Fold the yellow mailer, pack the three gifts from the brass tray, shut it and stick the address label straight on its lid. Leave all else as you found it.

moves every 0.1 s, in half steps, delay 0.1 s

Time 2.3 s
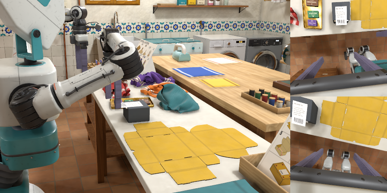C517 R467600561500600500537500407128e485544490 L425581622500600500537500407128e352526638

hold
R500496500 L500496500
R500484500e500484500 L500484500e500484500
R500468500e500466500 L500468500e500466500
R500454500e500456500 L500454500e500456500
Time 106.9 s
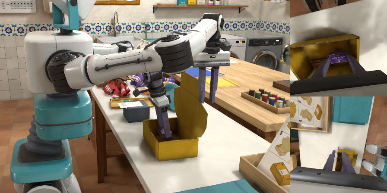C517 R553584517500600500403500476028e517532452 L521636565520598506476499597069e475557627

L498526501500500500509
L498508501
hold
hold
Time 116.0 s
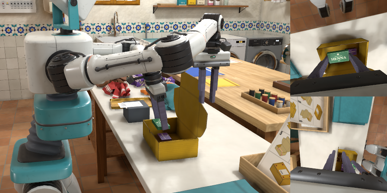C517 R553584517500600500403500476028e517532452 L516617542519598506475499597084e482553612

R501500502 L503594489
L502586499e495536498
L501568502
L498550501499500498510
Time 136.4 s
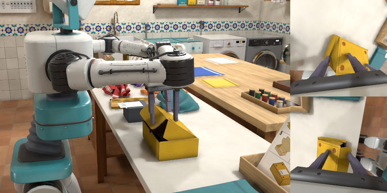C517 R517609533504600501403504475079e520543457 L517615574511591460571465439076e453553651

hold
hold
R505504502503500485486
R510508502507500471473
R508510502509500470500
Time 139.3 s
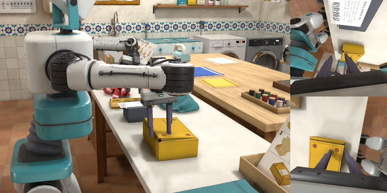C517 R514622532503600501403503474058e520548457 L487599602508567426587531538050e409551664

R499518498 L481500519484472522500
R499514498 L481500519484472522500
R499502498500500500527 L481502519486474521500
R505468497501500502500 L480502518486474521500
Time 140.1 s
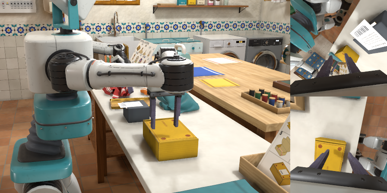C517 R519611530499600505403500474085e520545453 L479599611522553418551565556050e391550662

R551452482511500503500 L483504518484474520500
R541462487511500503500 L484504520484474520500
R531472490508500502500 L484506520484472520500
R518486495 L484506520484472520500
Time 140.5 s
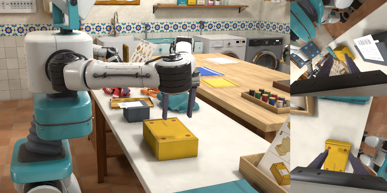C517 R529601527496599513403500474085e517543445 L475600615531547417528578555050e384548660

R506494499 L484506520483474518500
L484506520483474518500e468498487
L485506519483472518500
L485506519481472519500
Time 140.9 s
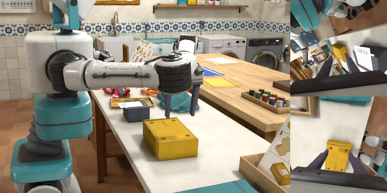C517 R531600526496599514404500474085e517543444 L471601619542541419506588548050e376546657

L484510520481474519500
L486508521482474517500
L486508521482474517500
L486510521480474518500
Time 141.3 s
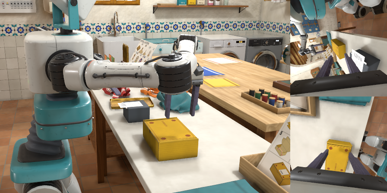C517 R531600526496599514403500474085e517543444 L468603624553536423485593533050e370544654

L486512521481472519500
L485510519483472518500
L485512519482474517500
L486516521480474518500
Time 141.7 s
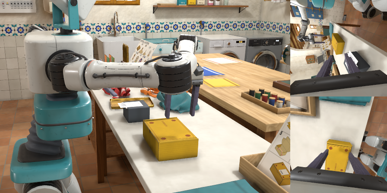C517 R531600526496599514403500474085e517543444 L465605628563533430467593515050e365541651

L487522523480474518500
L486532521482474517500
L487544518483476516500e494506497
L490552512490484510500
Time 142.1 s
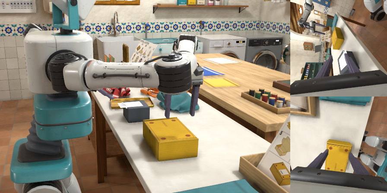C517 R531600526496599514403500474085e517543444 L462611633572532439455589493050e363540649

L498550505496492505500
L501530502499498503500
L501510502
hold
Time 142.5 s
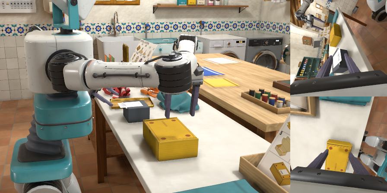C517 R531600526496599514403500474085e517543444 L461619634574532441452587487050e365543650

hold
L520502487
L537506476
L540506474
L533506480
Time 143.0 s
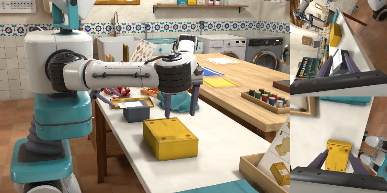C517 R531600526496599514403500474085e517543444 L465620631574532441452587487050e367544652

L517502489
L505500497
hold
L498500501500500500460
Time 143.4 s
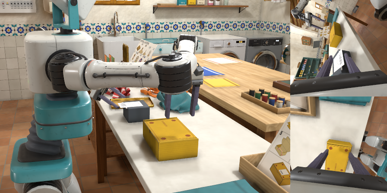C517 R531600526496599514403500474085e517543444 L470620629574532441452587487050e369545653

L498500501500500500460
L500500500500500500460
hold
L500500500500500500460
hold
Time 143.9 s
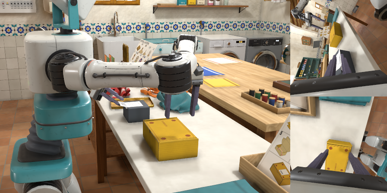C517 R531600526496599514403500474085e517543444 L470620629574533441452587487010e369545653

hold
hold
hold
hold
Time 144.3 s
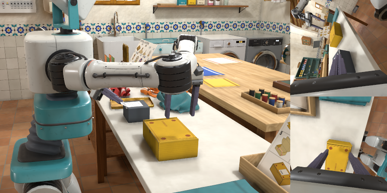C517 R531600526496599514403500474085e517543444 L470620629574532441452587487000e369545653

hold
hold
L500498500
L503480501
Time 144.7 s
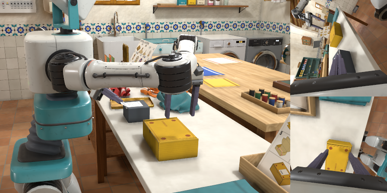C517 R531600526496599514403500474085e517543444 L470620629574532441452587487000e369545653

L505458502
L511438503
L514426504
L515428503
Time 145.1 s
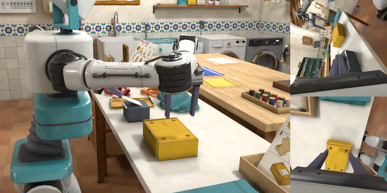C517 R531600526496599514403500474085e517543444 L471610629574533442452587487000e366542651

L515440503
L510466502e489498492
L503488501
hold
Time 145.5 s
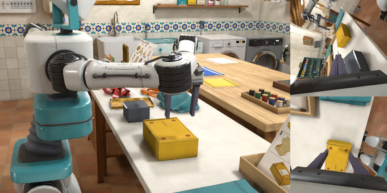C517 R531600526496599514403500474085e517543444 L474600630574533442452587487000e363539649

hold
L519502467
L537502433
L547500414
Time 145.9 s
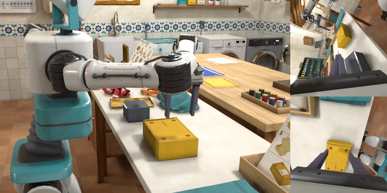C517 R531600526496599514403500474085e517543444 L477600625574532441452587487000e363539649

L550500410
L551502409
L551502409
L551502409500502500500
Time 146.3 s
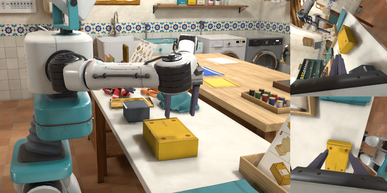C517 R531600526496599514403500474085e517543444 L488600606574532441452587487000e370542654

L548502411
L542500426
L533500439
L528500446
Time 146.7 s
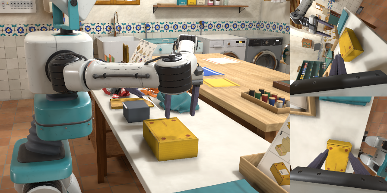C517 R531600526496599514403500474085e517543444 L498600588574532441452587488000e385549661

Re498500501 L536500440e578520515
L545500424e611518513
Re498494496 L550500412e630520506
L549506408e633524495
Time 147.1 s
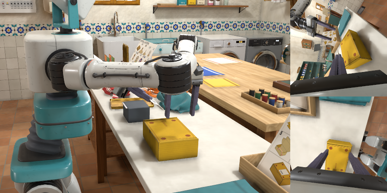C517 R531600526496599514403500474085e517543444 L506601573574532440452587488000e403554664

L548502411500500500500
L547502414
L543502423
L536500436
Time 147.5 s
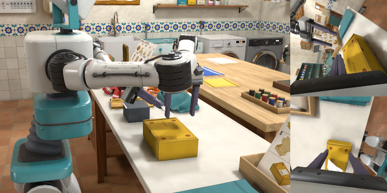C517 R531600526496599514403500474085e517542444 L517601554573532440452587488000e432560660

L525502457
L510502481
hold
L498498501500502500500
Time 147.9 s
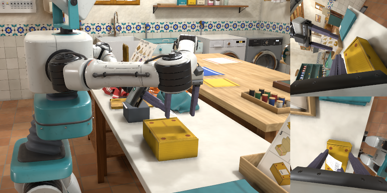C517 R531600526496599514403500474085e517542444 L521601546574533441452587488000e444562654

hold
hold
R500500500500500500460 L496516500
R500500500500500500460 L487528498
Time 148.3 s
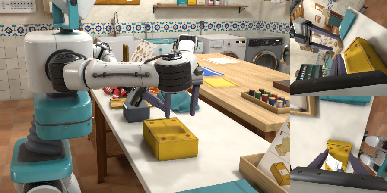C517 R531600526496599514403500474085e517542444 L521601546573532440452587488000e444562655

R500500500500500500460 L485530497e495522498
R500502504 L486524496
R503514530495502498500 L486524496
R505530561489502497461 L486524496
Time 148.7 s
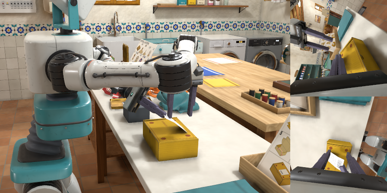C517 R531601527496599514403500474055e517542444 L518607545573532440452587488000e443567654

R507540580484500495500 L488524499
R508544582484500495500 L487522498
R505554565488500495500 L489524497
R504560546494500497500 L492524498
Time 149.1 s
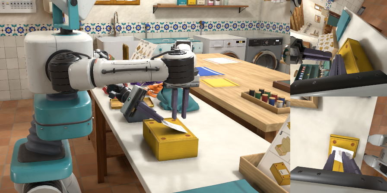C517 R532610544499600502403499475027e521543465 L515613545573532440452587488000e441571654

R503558523 L492524498
R502548508499500498500 L493522499
R500538500 L497514499
R500528500 L499504498500500500512
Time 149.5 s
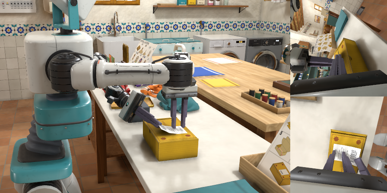C517 R532621548500600499403500475027e522548474 L514618545573532440452587488000e439576653

R500516500 L500500500
hold
hold
hold
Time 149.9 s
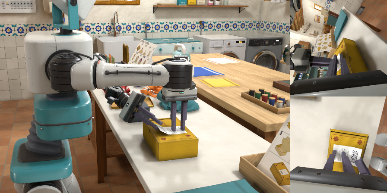C517 R532623548500600500403500474027e522550474 L514618545573532440452587488012e439576653

hold
hold
hold
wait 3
L503500501
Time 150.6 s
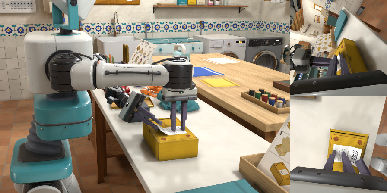C517 R532623548501600500403500475027e522550474 L514618545573532440452587488012e439576653

hold
hold
hold
L489496508500506500500
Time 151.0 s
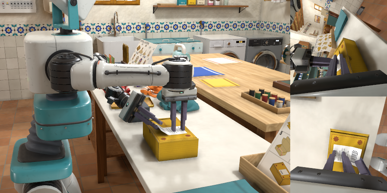C517 R532623548501600500403500475027e522550474 L514618545573532440452587488012e439576653

L477490517500512500500
L467484527500522500500
L462480534500530500500
L464468556500532500500
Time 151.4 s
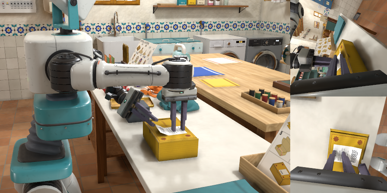C517 R532623548500600500403500475027e522550474 L508615549565533432451587494012e433571657

R499502498 L469456578498532501540
R496490497 L471448590498530501540
R489476497 L473444589500528500540
R471470493 L476444583500520500540
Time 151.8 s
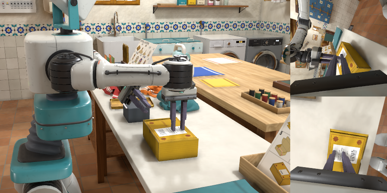C517 R532622548500600500403500475027e522550474 L501605566548532419450587505027e415558664

R450476486 L480450577500514500540
R442492485e500488482 L484460563500510500540
R448510487 L489470547500506500540
R467528493 L495482525500504500540
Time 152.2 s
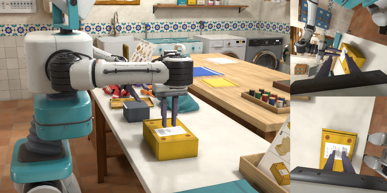C517 R521619545501600500403501475027e522547471 L497595581540533415451587510064e403552664

R485536497 L499494507500502500525
R496524500 L503500501
R500506500
R502488499
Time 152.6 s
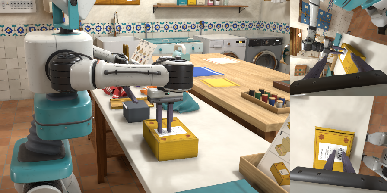C517 R518624545500600500403500475027e522549470 L496594583539533414451587511100e401552664

R507478501500500500520
R521480505
R532490510
R532500508
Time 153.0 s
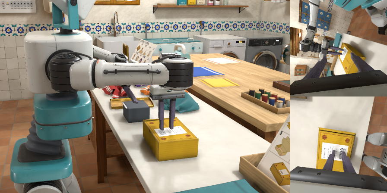C517 R521620545500600500403500475039e522548470 L496594583539533414451587511100e401552664

R521508505
R511516503
R504522500
R500516500
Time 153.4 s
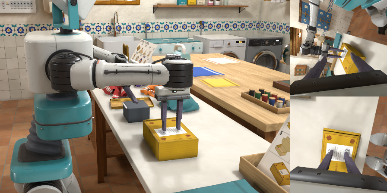C517 R525623547500600500403500474047e522549472 L496594583539533414451587511100e401552664

R500506500
hold
hold
R500462500501500502540
R498420496501500502540
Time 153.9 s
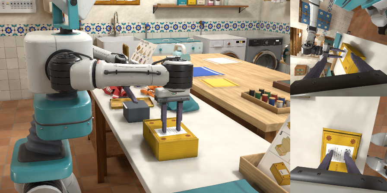C517 R525624546501600500403501475047e522549472 L496594583539533414451587511100e401552664

R490400481500496500540
R480406463500490500540
R472420443498482501540
R466436428498478501525
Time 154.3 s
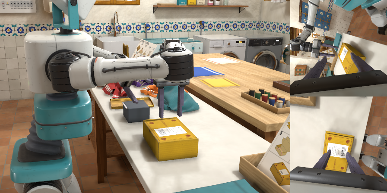C517 R523605542501600501404501471075e521541467 L496594583539533414451587511100e401552664

R464448424498478501500
R465456430499480503500
R472464443499482503500
R479474457498486501500e485482463
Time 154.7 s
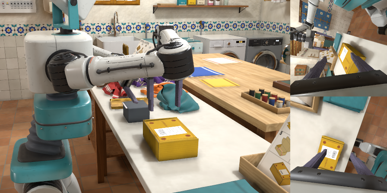C517 R516592527501600501410501456100e518536452 L496594583539533414451587511100e401552664

R488486477e491488480
hold
hold
hold
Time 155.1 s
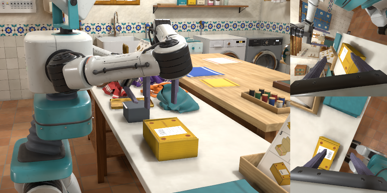C517 R513589521501600500413501451100e516534447 L496594583539533414451587511100e401551664

hold
hold
hold
hold
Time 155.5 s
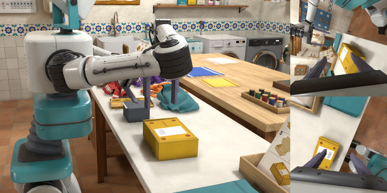C517 R513589521500600500413500451100e516534447 L496594583539533414451587511100e401551664

hold
hold
hold
hold
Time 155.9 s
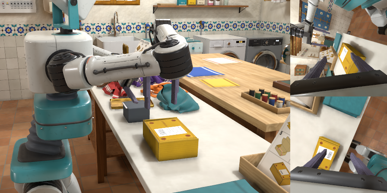C517 R513589521500600500413500451100e516534447 L496594583539533414451587511100e401551664

done
